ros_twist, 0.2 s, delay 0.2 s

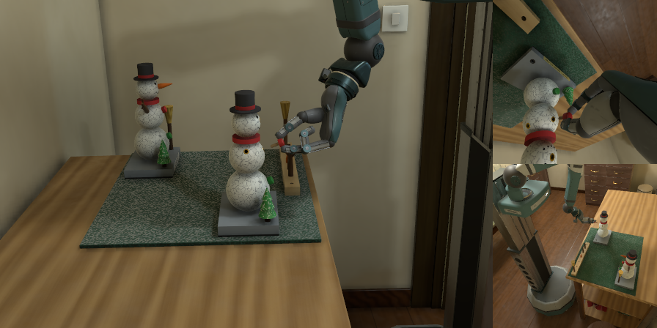R 414 260 162, 93 29 -23, -34 38 -86, 4, tips 15 32 125, 16 58 126, 6 44 67. Base. Camera 467 1360 517, 2 -94 -34, -100 -1 -3

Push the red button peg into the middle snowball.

twist: {linear: {x: 0.027, y: 0.002, z: -0.009}, angular: {x: -0.03, y: 0.03, z: -0.04}}
gripper: {position: 0.000}
thumb: {thumb_x: 0.000, thumb_y: 0.000, thumb_z: 0.000}
index: {index_x: 0.000, index_y: 0.000, index_z: 0.000}
middle: {middle_x: 0.000, middle_y: 0.000, middle_z: 0.000}
cmd_vel: {linear: {x: 0.000, y: 0.000}, angular: {z: 0.00}}
